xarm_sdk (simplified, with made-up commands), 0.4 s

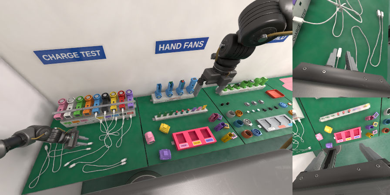R 414 -359 479, 0 0 -100, 0 -100 0, 110. L 455 365 59, 1 -56 -83, -100 -1 0, 27. Base. Camera 127 -14 838, 64 -12 -76, -18 -98 0
right.set_servo_cartesian([414.0, -358.9, 478.7, -180.0, 0.0, 0.0])
right.set_gripper_position(850)
left.set_servo_cartesian([454.8, 364.6, 58.5, -179.9, -34.2, -89.3])
left.set_gripper_position(211)
base.move(0.0, 0.0, 0.0)

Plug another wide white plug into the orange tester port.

right.set_servo_cartesian([413.9, -359.1, 478.6, -180.0, 0.0, 0.0])
left.set_servo_cartesian([457.6, 363.8, 32.2, -179.8, -33.8, -89.9])
base.move(0.1, 0.0, 0.0)
